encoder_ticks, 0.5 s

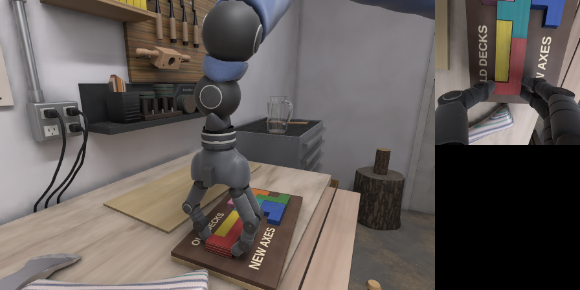R joints 114 1 -121 106 -55 16 9, 642 143 51, -1 -1 -100, -100 -5 1, 50, tips 0 -36 176, 15 36 178, -15 36 178. Torso joints 725. Camera 456 491 329, 47 -85 -24, -88 -48 -2
3345,2065,668,3253,1419,2228,2153,50,0,-36,176,15,36,178,-15,36,178,725

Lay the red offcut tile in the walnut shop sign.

3343,2065,667,3253,1420,2226,2152,49,0,-36,176,15,37,179,-15,37,178,725
